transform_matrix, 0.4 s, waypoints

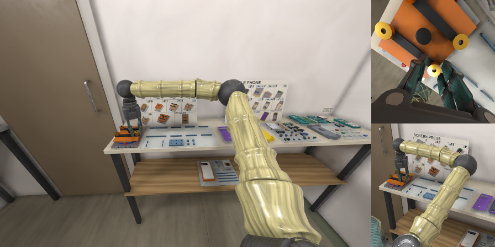R 772 -159 65, 0 0 -100, -13 -99 0, 32. Base. Head -35 28. Camera 125 -52 434, 72 -50 -48, -57 -82 0
matrix: 0.992 -0.130 -0.004 0.772 -0.130 -0.992 -0.001 -0.159 -0.004 0.001 -1.000 0.065; gripper: 0.032
base: 0.000 0.000 0.000
head: -0.603 0.497

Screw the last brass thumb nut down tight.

matrix: 0.991 0.132 -0.003 0.772 0.132 -0.991 0.000 -0.160 -0.003 0.000 -1.000 0.065; gripper: 0.017
